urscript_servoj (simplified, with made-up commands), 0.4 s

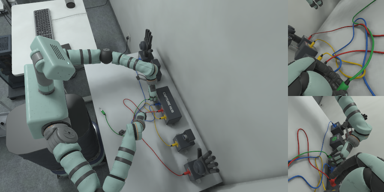R joints 57 90 -32 127 105 -55 3, 496 -221 943, 30 -1 -95, 46 88 14, 23, tips 13 22 104, 18 57 105, 3 57 105. L joints 90 22 -54 53 118 -81 -29, 621 -52 846, 6 -1 -100, 6 100 0, 8, tips 14 -28 104, 18 -49 105, 4 -48 106. Torso joints 150. Base. Camera 305 -552 1872, 23 45 -86, 94 -33 8
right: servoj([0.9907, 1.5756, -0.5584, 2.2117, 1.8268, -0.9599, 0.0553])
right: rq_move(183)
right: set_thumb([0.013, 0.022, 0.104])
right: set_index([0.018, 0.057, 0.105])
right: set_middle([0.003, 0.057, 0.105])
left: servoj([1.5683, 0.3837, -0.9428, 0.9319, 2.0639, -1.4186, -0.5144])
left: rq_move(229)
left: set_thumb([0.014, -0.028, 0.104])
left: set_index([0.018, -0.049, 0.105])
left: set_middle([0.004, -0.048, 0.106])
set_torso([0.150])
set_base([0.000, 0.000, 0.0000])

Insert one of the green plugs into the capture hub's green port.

right: servoj([0.9928, 1.5711, -0.5607, 2.2074, 1.8276, -0.9629, 0.0540])
right: rq_move(184)
right: set_thumb([0.013, 0.021, 0.105])
left: servoj([1.5927, 0.3436, -0.9268, 0.8200, 2.0781, -1.4377, -0.5743])
left: rq_move(255)
left: set_thumb([0.013, -0.046, 0.097])
left: set_index([0.017, -0.038, 0.101])
left: set_middle([0.004, -0.041, 0.102])
